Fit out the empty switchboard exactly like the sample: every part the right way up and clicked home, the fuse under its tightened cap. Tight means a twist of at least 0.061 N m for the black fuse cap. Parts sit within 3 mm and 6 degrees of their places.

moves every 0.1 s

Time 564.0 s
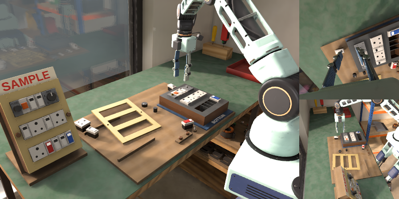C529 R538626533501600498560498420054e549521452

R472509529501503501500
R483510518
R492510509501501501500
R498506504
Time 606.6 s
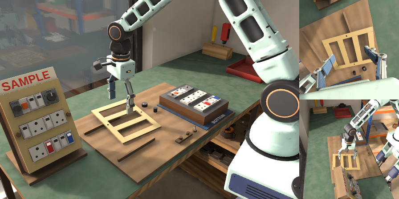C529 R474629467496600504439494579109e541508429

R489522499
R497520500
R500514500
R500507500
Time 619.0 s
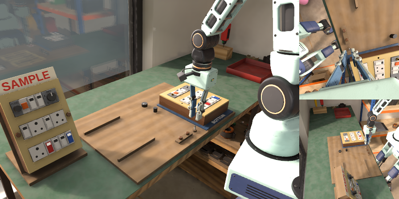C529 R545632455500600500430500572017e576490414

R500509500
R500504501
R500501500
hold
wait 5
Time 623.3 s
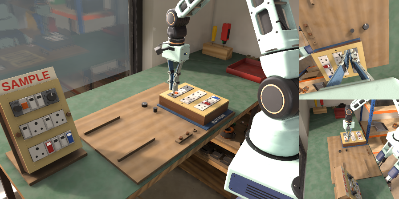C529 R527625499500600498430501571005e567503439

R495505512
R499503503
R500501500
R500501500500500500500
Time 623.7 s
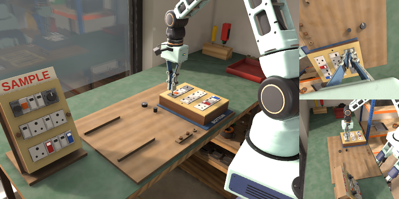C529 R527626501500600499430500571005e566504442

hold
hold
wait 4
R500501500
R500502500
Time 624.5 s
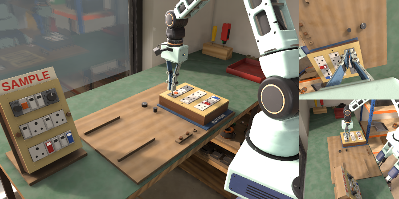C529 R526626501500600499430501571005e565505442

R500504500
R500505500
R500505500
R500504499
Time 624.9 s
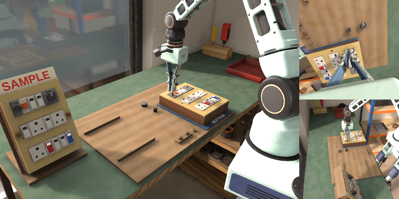C529 R527628501500600499430501571005e565505443

hold
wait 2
R499501500
R499502500
R499504500
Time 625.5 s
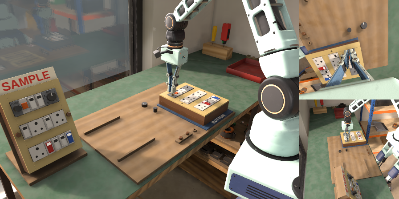C529 R527629501500600499430501571005e565505443

R499506500
R499506499
R500502499
hold
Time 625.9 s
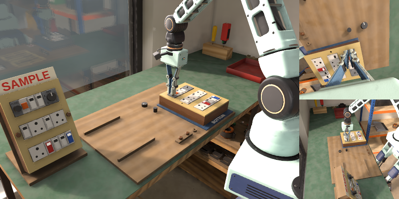C529 R527630501500600499430501571005e565506444

R500501500499500500511
hold
R500500500500500500500
hold
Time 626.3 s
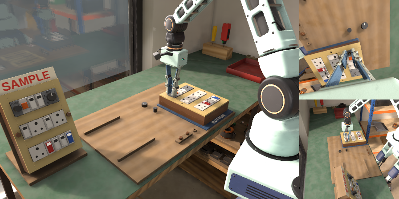C529 R526631501500600499430501571017e565506444

hold
hold
R500497501500500500512
R500493500
R497486498500497500500
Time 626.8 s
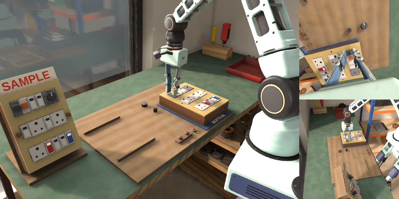C529 R526629501500600499430501571029e565506443

R492482495500493500500
R482486489500484500500
R471493483500475500500
R466503481500471500500
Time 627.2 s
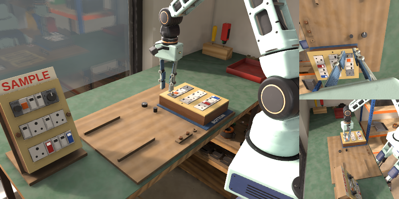C529 R519623497500600499415501553029e564504440

R469513482500473500500
R480522488500483500500
R490525494500492500500
R497521498
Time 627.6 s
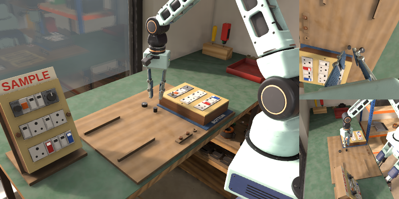C529 R509630491501600499404501528029e559508444

R500515500
R501508500
R500503500
hold
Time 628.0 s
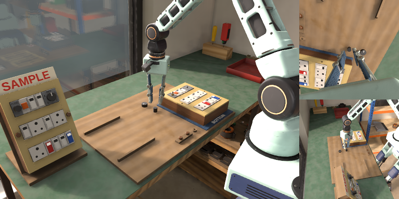C529 R509636491501600499404501527029e558510445

hold
hold
R500500500
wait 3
R500503500
R500506500
R500511500
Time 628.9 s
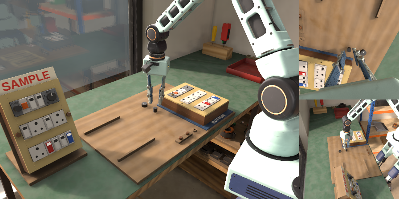C529 R509637491501600499404501527029e558510446

R500515500
R500516500
R500513500
R501508499
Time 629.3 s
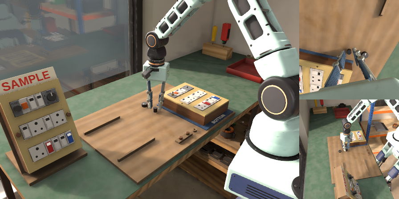C529 R509644491501600499404501527029e556513448

R500503500
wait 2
R500500500
hold
R500500500500500500483
hold
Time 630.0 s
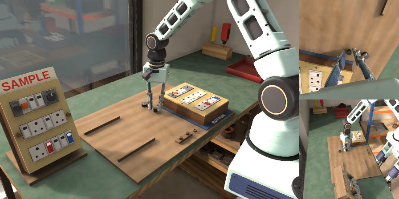C529 R509644491501600499404501527029e556513449

hold
hold
hold
hold
hold
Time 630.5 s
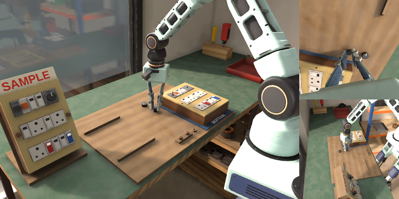C529 R509644491501600499404501527017e556513449

R500496500
R500490500
R500479500
R501469500500499500500
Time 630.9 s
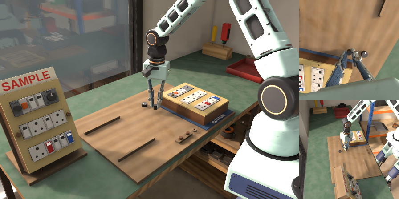C529 R509641491501600499404501527017e557511447

R502462500500497500500
R504461502500494500500
R510471506499486500500
R517481511499475500500
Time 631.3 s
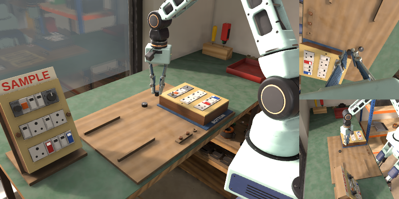C529 R511624492500600500401500515017e564505441

R524492515499465500500
R528499517500459500500
R527503517500459500500
R524504516500463500500e523506514
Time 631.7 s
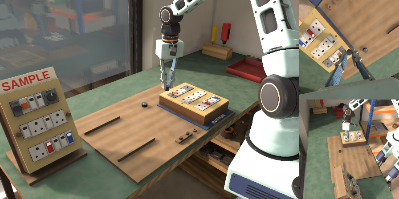C529 R523622499500600499409500459017e573505445

R516505511500475500500e522507514
R510505506500486500500e517506512
R504504502e510505508
R501502501500498500500e505503504
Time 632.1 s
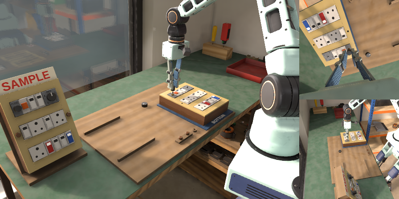C529 R528624502500600499422499437017e581507450

Re502502502
hold
hold
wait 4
R500502500
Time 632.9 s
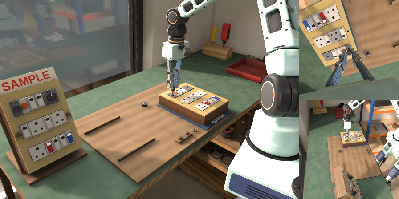C529 R528624502500600499423499436017e581508450

R500504499e503503504
R500506499e505505506
R501508500e504505507
R500509500e503506507
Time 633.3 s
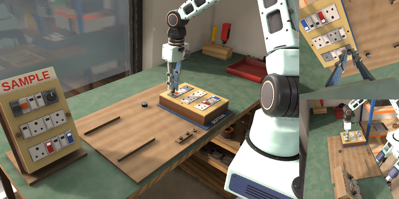C529 R528627502500600498423499436017e583510452

R500509500e503506507
R500506500e504505506
R500503500e504504505
R500503500500500500500e502503503
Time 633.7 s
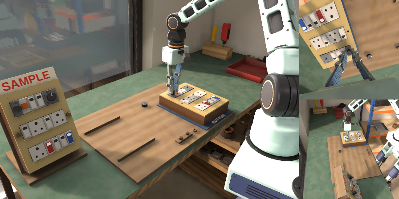C529 R528629502500600499423499436017e584512455

Re501502502
hold
hold
R500503500500504500500
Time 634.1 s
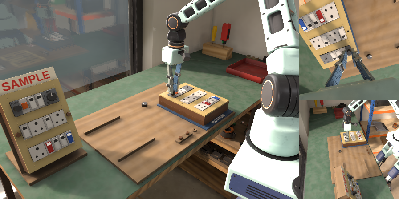C529 R528629502500600499422499437017e585512455

R499503500500511500500
R499503500500523500500
R499503500500534500500
R499503500500543500500
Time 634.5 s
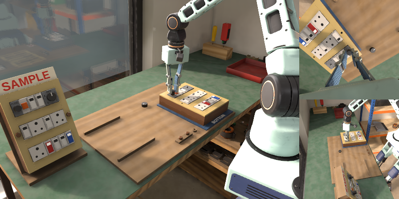C529 R528629502500600499404500472017e582510453

R499503500500549500500
R499503500500552500500
R499503500500552500500
R499503499499553500500
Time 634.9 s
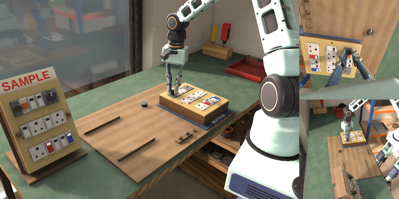C529 R528629502500600499412500547017e576508450

R499503499499553500500
R499503499500552500500
R499503499500552499500
R499503499499552499500
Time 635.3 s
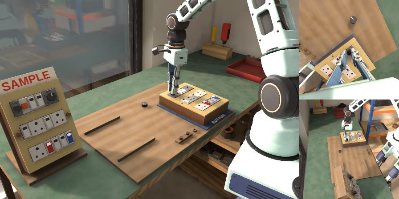C529 R528629502500600499472501596017e570506446

R499503499499552500500
R499503499499552500500
R499503499499553500500
R498503499499553500500
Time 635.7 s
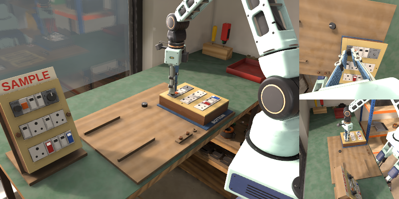C529 R528629502500600499548501588017e565506443

R498503499500552500500
R498503499500551500500
R498503499499552500500
R498503499499551500500
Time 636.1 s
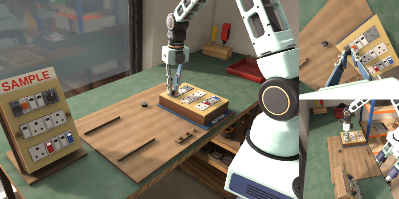C529 R528629502500600499596500528017e559506440

R498503498499552500500
R498503498499553500500
R498503498499551500500
R498503498500552500500
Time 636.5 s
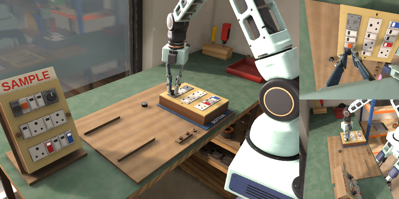C529 R528629503500600499588500452017e553506437

R498503498500553500500
R498503498499553500500
R498503498499552500500
R498503498499552500500
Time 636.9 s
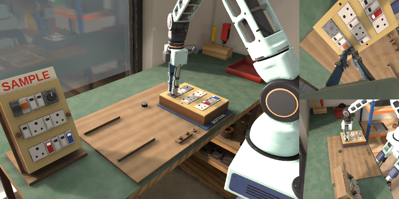C529 R528629502500600500528500404017e547507434

R498502498499551499500
R498502498499552499500
R498502498500552500500
R498502498500553500500
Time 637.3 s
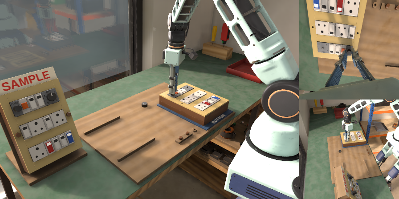C529 R528629502500600500451500413017e541510431

R498502498499551500500e486508495
R498502498499547500500
R498502498499541500500
R498502498499528500500
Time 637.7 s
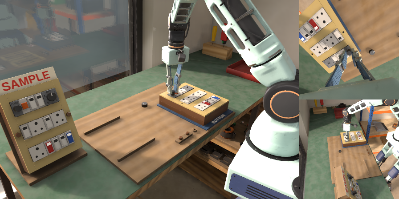C529 R528629502500600499408500460017e535512429

R498502498499516500500
R498502498499508500500
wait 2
R499501500500500500500
R500500501
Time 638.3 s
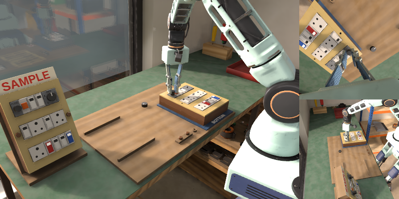C529 R528629502500600499405500470017e534513428

hold
R500500501500500500510
hold
hold
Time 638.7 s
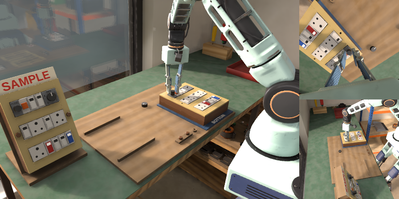C529 R528629503500600499405500470028e534514428

hold
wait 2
R500500500500499500500
R500500500500495500500
R500500500501489500500
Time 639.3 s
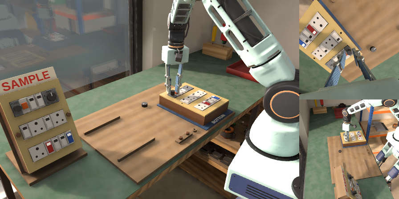C529 R528629503501600499406500467028e534513429

R500500500501476500500
R500500500500463500500
R500500500500453500500
R500499501500448500500
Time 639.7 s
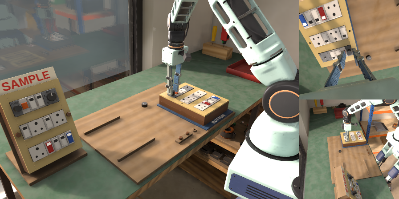C529 R528629503501600500434500424028e538511430

R500500500500446500500
R500500501500445500500
R500500500500446500500
R500499500500446500500
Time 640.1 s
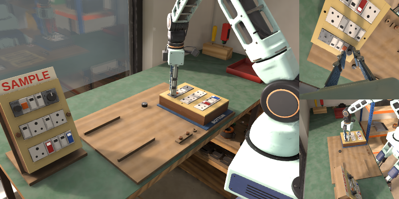C529 R528629503501600500512500401028e545508433

R500500500500446500500
R500500500500446500500
R500500500500445500500
R500500500500445500500
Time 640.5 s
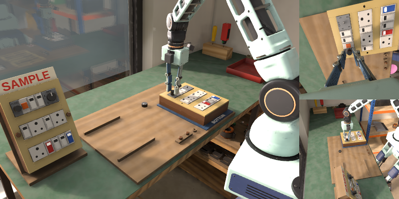C529 R528629503500600500582500442028e551506436

R500500500500446500500
R500500501500446499500
R501500501500447499500
R500500500499446500500
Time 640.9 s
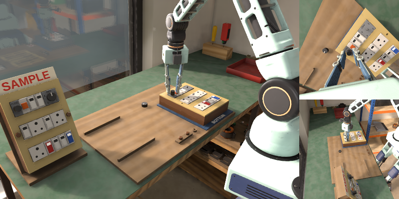C529 R528629503501600500599499511028e557506439

R500499500499446500500
R500500500500446500500
R500500500500445500500
R500500500500445500500e516501509
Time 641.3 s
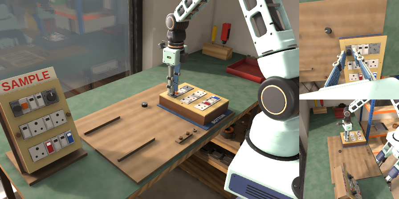C529 R528629503501600500549500587028e563506442

R500500500500446500500
R500500500500446500500
R500500500500446500500
R501500500500446499500
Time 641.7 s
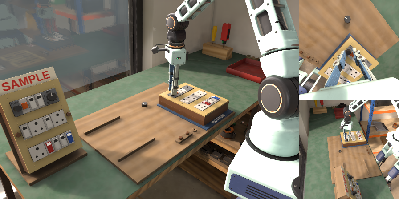C529 R528629503500600500470500595028e569506446

R501500500500445499500
R500501500500445500500
R500501500500446500500
R500500500500445500500
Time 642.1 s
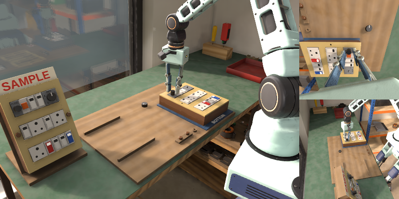C529 R528629503501600500409500541028e575508449

R500500500499446500500
R501500500499448499500
R501500501500451499500
R500500500500458500500
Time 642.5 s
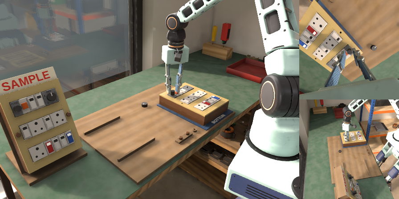C529 R528629503501600500407501463028e581510453

R500500500500470500500
R500500500500483500485
R500500500500493500500
hold
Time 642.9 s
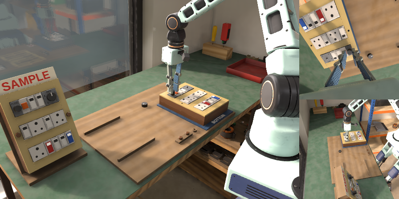C529 R528629503501600500423501437018e583511454

R502500501500500500500
hold
R502500501500501500494
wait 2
R501501500
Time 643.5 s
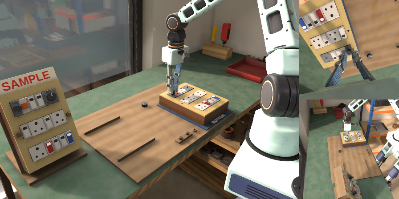C529 R528629503500600500423500437017e584511454

R501502500500502500500
R500503499499508500500
R500504499499516500500
R500505498499529500500
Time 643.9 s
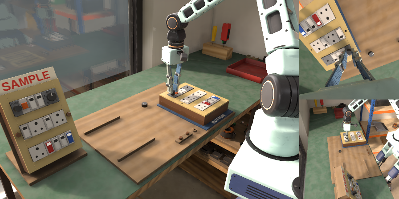C529 R528629502500600499413500451017e583511454

R499505498499541500500
R499505499499547500500
R499505499500550500500
R499505498500552500500
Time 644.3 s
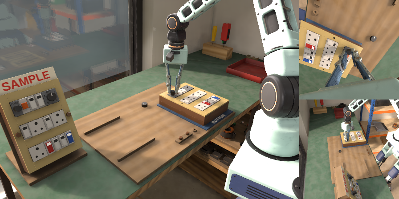C529 R528629502500600499401500511017e578509451

R499505498499551500500
R498505499499551500500
R498505499499552500500
R498505499499552500500
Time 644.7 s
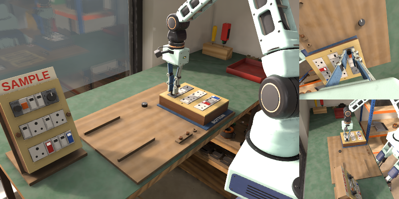C529 R528629502500600499444501583017e572507447

R498505499499552499500
R497504499500551499500
R497504499500551500500
R497504499500551500500
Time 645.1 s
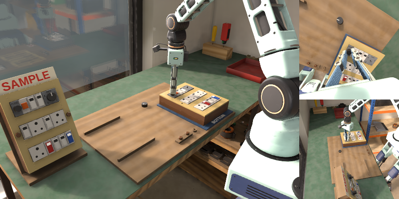C529 R528629502500600499518501598017e566506444

R497504499500551500500
R497504500500552500500
R497504500499552501500
R497504500500552501500
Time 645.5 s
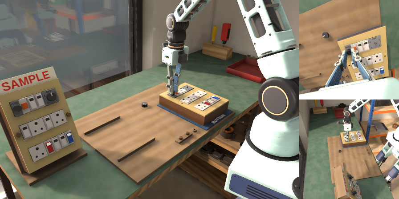C529 R528629502500600499581501558017e560506441

R497504500500552500500
R498504500500551500500
R498504500500551500500e490502496
R498504500500551500500
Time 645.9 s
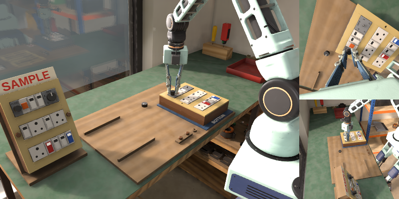C529 R528629502500600499599500485017e555506438

R498504500499552500500
R498504500499551500500
R498504500500552500500
R499504499500552500500
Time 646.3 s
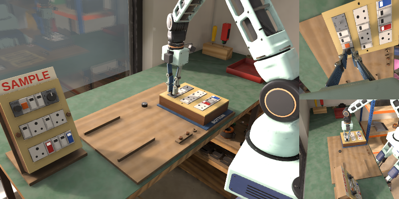C529 R528629502500600499560499420017e550507436

R499504499500552499500
R499504499500552499500
R499504499500551499500
R499504499499551500500
